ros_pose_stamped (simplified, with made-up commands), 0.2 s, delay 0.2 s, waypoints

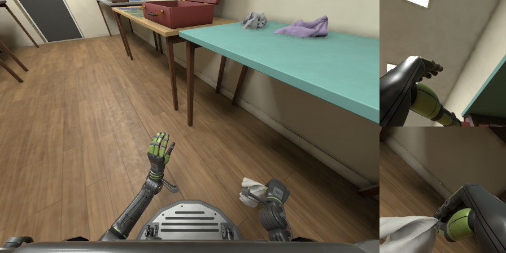R 294 -383 320, 31 -29 -91, 68 -59 42, 0, tips 14 32 124, 22 47 125, 4 48 126, -13 47 122, -28 49 110. L 414 86 530, 85 -40 34, 31 -14 -94, 96, tips 15 10 124, 21 -104 125, 4 -104 125, -13 -105 122, -27 -99 105. Base. Head 0 48. Camera 97 -1 973, 67 0 -74, 0 -100 0
right_pose: {position: {x: 0.2938, y: -0.3826, z: 0.3197}, orientation: {x: 0.889, y: 0.403, z: 0.083, w: 0.200}}
right_gripper: {position: 0.0002}
right_thumb: {thumb_x: 0.0137, thumb_y: 0.0323, thumb_z: 0.1242}
right_index: {index_x: 0.0216, index_y: 0.0471, index_z: 0.1246}
right_middle: {middle_x: 0.0040, middle_y: 0.0478, middle_z: 0.1256}
right_ring: {ring_x: -0.0128, ring_y: 0.0473, ring_z: 0.1218}
right_little: {little_x: -0.0278, little_y: 0.0486, little_z: 0.1096}
left_pose: {position: {x: 0.4141, y: 0.0859, z: 0.5305}, orientation: {x: -0.308, y: 0.485, z: -0.688, w: 0.442}}
left_gripper: {position: 0.0960}
left_thumb: {thumb_x: 0.0149, thumb_y: 0.0104, thumb_z: 0.1236}
left_index: {index_x: 0.0214, index_y: -0.1044, index_z: 0.1247}
left_middle: {middle_x: 0.0039, middle_y: -0.1043, middle_z: 0.1254}
left_ring: {ring_x: -0.0126, ring_y: -0.1045, ring_z: 0.1216}
left_little: {little_x: -0.0271, little_y: -0.0995, little_z: 0.1048}
base: {forward: 0.0000, left: 0.0000, turn_left: 0.000}
head: {pan: 0.001, tilt: 0.837}

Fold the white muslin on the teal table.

right_pose: {position: {x: 0.2939, y: -0.3818, z: 0.3206}, orientation: {x: 0.890, y: 0.402, z: 0.081, w: 0.197}}
right_gripper: {position: 0.0000}
right_thumb: {thumb_x: 0.0163, thumb_y: 0.0489, thumb_z: 0.1190}
right_index: {index_x: 0.0197, index_y: 0.0384, index_z: 0.1208}
right_middle: {middle_x: 0.0046, middle_y: 0.0420, middle_z: 0.1224}
right_ring: {ring_x: -0.0128, ring_y: 0.0475, ring_z: 0.1218}
right_little: {little_x: -0.0278, little_y: 0.0494, little_z: 0.1095}
left_pose: {position: {x: 0.4144, y: 0.0864, z: 0.5303}, orientation: {x: -0.309, y: 0.485, z: -0.688, w: 0.442}}
left_thumb: {thumb_x: 0.0150, thumb_y: 0.0108, thumb_z: 0.1232}
left_index: {index_x: 0.0213, index_y: -0.1044, index_z: 0.1247}
left_middle: {middle_x: 0.0040, middle_y: -0.1045, middle_z: 0.1254}
left_ring: {ring_x: -0.0125, ring_y: -0.1042, ring_z: 0.1216}
left_little: {little_x: -0.0278, little_y: -0.1029, little_z: 0.1028}
base: {forward: 0.0050, left: 0.0100, turn_left: -0.187}
